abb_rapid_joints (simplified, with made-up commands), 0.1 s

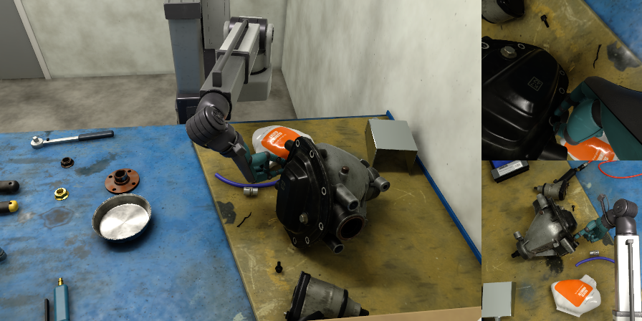R joints 104 98 231 42 -108 68, 61 -679 1056, 96 22 -20, -15 -21 -97, 0, tips 11 36 123, 20 57 122, 7 35 80, -8 30 74, -18 32 64. Torso joints 598. Camera -97 -1334 1703, 6 73 -69, 100 -8 0
MoveAbsJ [103.5,98.4,231.2,42.3,-108.0,68.1], v10, fine, tool0;
g_MoveTo 0.0;
Set_thumb [10.8,36.2,122.6];
Set_index [20.5,57.4,121.7];
Set_middle [6.6,35.2,79.7];
Set_ring [-8.4,30.4,73.6];
Set_little [-17.6,31.9,64.2];
Set_torso [597.8];

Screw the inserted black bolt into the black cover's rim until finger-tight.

MoveAbsJ [103.5,98.4,231.3,42.3,-108.0,68.1], v10, fine, tool0;
Set_thumb [19.1,48.5,116.8];
Set_index [18.9,45.5,117.6];
Set_middle [6.6,35.1,80.4];
Set_ring [-8.4,30.4,74.1];
Set_little [-17.6,31.9,64.8];
